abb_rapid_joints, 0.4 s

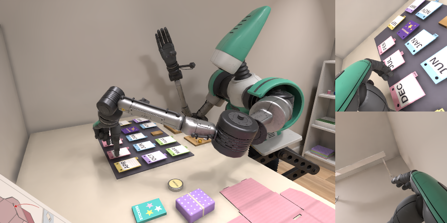R joints 47 13 1 137 88 -17 3, 450 -113 394, 27 88 39, 20 -45 87, 96, tips 15 -12 123, 21 106 124, 4 106 125, -13 107 122, -28 104 102. L joints 106 41 -69 65 107 -78 -48, 684 192 40, 1 -3 -100, -34 94 -3, 71, tips 15 -4 124, 24 -90 125, 6 -90 125, -10 -41 67, -21 -39 60. Torso joints 82. Base. Camera 578 820 362, -13 -94 -31, -99 14 -1
T_ROB_R: MoveAbsJ [46.6,13.3,0.6,137.2,87.5,-16.8,2.9], vmax, fine, tool0;
T_ROB_R: g_MoveTo 96.0;
T_ROB_R: Set_thumb [15.0,-12.1,123.1];
T_ROB_R: Set_index [21.1,105.7,124.2];
T_ROB_R: Set_middle [4.0,106.4,125.3];
T_ROB_R: Set_ring [-12.5,106.8,121.6];
T_ROB_R: Set_little [-28.2,104.4,102.2];
T_ROB_L: MoveAbsJ [106.2,40.8,-69.1,64.6,107.1,-77.6,-47.9], vmax, fine, tool0;
T_ROB_L: g_MoveTo 71.2;
T_ROB_L: Set_thumb [15.3,-3.7,124.2];
T_ROB_L: Set_index [23.7,-89.8,125.2];
T_ROB_L: Set_middle [6.4,-90.0,125.1];
T_ROB_L: Set_ring [-9.7,-40.6,66.6];
T_ROB_L: Set_little [-21.4,-39.4,59.7];
Set_torso [82.5];
Set_base [0.0,0.0,0.0];

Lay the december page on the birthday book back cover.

T_ROB_R: MoveAbsJ [46.6,13.3,0.6,137.3,87.5,-16.8,3.0], vmax, fine, tool0;
T_ROB_R: Set_thumb [14.9,-12.0,123.1];
T_ROB_R: Set_index [21.1,105.6,124.3];
T_ROB_R: Set_middle [3.9,106.3,125.3];
T_ROB_R: Set_ring [-12.6,106.7,121.6];
T_ROB_R: Set_little [-28.2,104.3,102.2];
T_ROB_L: MoveAbsJ [105.0,40.2,-69.4,63.7,106.5,-77.2,-48.6], vmax, fine, tool0;
T_ROB_L: g_MoveTo 63.7;
T_ROB_L: Set_thumb [15.3,-7.5,124.2];
T_ROB_L: Set_index [23.7,-86.6,125.2];
T_ROB_L: Set_middle [6.4,-86.9,125.1];
T_ROB_L: Set_ring [-9.7,-40.6,65.6];
T_ROB_L: Set_little [-21.4,-38.4,59.7];
